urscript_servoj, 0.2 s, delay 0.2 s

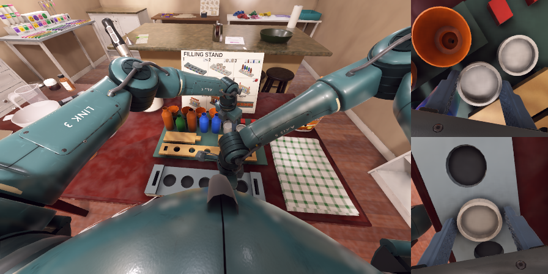R joints 104 12 -127 121 -95 53 16, 300 -41 42, -1 1 -100, 100 0 -1, 64. L joints 92 -7 -121 50 -68 55 7, 578 -63 58, 15 -16 -98, -71 -71 1, 54. Torso joints 491. Base. Head 5 50. Camera 106 7 515, 64 6 -76, 9 -100 0
servoj([1.8147, 0.2168, -2.2200, 2.1154, -1.6633, 0.9318, 0.2759]) # right
rq_move(106) # right
servoj([1.6074, -0.1151, -2.1187, 0.8671, -1.1856, 0.9660, 0.1172]) # left
rq_move(130) # left
set_torso([0.491])
set_base([0.000, 0.000, 0.0000])
set_head([0.0868, 0.8680])

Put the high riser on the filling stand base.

servoj([1.8377, 0.2311, -2.2027, 2.1294, -1.6351, 0.9451, 0.2613]) # right
servoj([1.6332, -0.1063, -2.1094, 0.8885, -1.1810, 0.9808, 0.1252]) # left
rq_move(139) # left
